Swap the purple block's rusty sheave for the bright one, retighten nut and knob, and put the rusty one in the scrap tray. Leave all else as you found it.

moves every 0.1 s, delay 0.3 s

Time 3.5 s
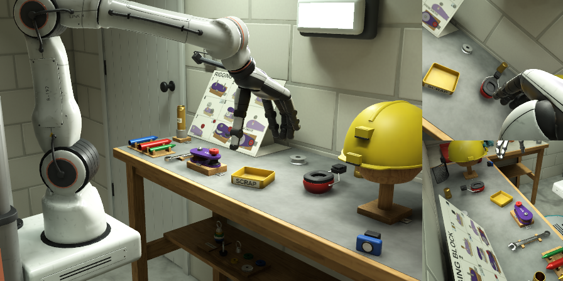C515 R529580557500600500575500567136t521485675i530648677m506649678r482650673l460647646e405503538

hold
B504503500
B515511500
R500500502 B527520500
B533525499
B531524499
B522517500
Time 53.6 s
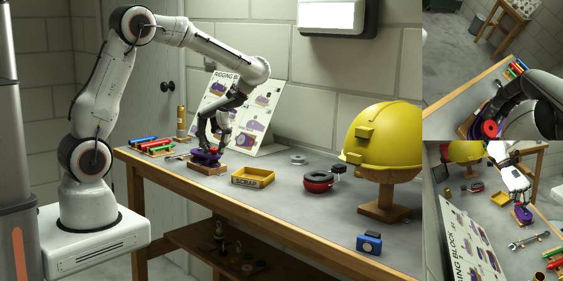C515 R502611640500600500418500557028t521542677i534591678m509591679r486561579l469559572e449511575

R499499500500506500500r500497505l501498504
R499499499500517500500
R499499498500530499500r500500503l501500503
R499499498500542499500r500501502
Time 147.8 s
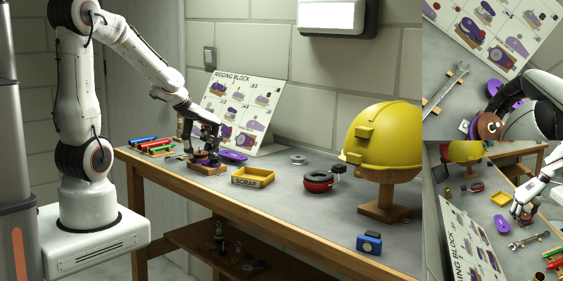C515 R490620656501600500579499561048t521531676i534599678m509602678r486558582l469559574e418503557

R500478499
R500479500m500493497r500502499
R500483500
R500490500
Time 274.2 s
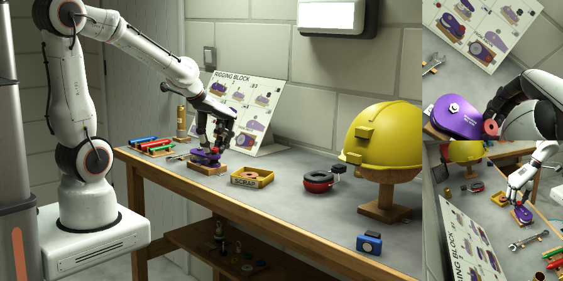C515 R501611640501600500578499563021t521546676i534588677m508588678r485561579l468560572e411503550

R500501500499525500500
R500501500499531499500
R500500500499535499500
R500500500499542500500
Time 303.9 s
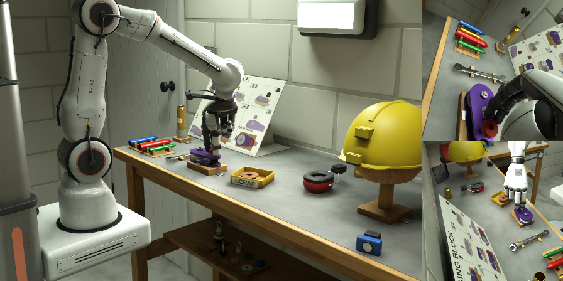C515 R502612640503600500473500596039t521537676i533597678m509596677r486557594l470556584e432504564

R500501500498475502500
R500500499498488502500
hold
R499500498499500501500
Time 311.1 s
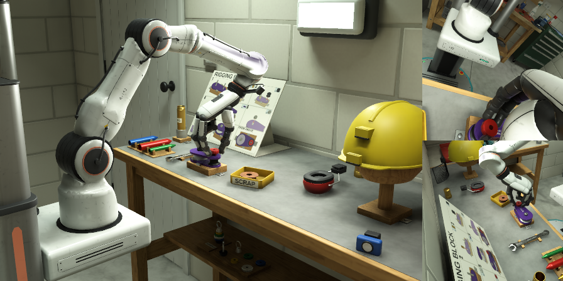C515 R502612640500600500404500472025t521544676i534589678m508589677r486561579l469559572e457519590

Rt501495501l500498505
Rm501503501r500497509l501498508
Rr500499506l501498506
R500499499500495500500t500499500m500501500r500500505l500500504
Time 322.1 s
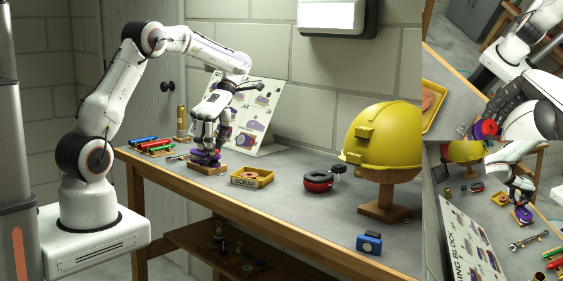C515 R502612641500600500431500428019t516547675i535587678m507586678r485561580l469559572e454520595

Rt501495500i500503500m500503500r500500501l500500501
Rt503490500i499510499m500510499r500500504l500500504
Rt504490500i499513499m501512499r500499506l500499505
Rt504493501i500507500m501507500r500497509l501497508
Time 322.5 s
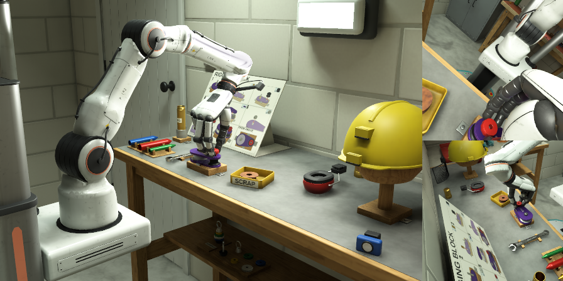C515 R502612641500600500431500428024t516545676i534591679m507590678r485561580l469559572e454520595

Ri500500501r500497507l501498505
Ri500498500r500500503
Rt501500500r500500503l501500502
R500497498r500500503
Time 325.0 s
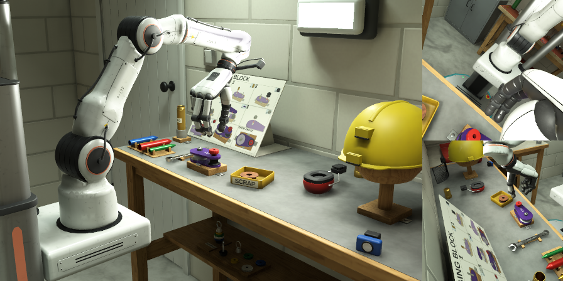C515 R502595641500600500431500428046t521533677i534600678m508600678r486557594l470555585e451518593

hold
hold
hold
hold
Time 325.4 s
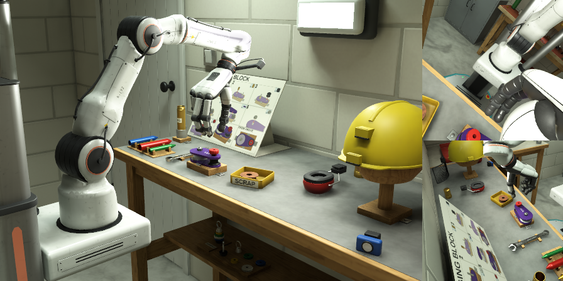C515 R502595641500600500431500428046t521533677i534600678m508600678r486557594l470555585e452518593

done
